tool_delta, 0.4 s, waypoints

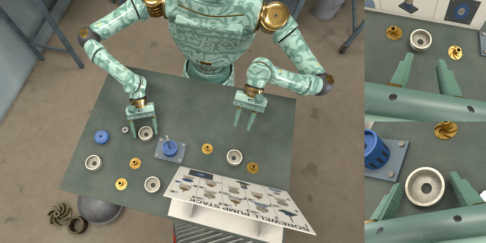R -188 975 374, 12 69 -71, -99 1 -16, 78. L 196 877 363, -23 70 -68, -95 0 32, 39. Base. Camera 1821, -3 92 40, 100 3 0

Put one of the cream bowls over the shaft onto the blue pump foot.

R500500501500500500497 L500500500 B500500500
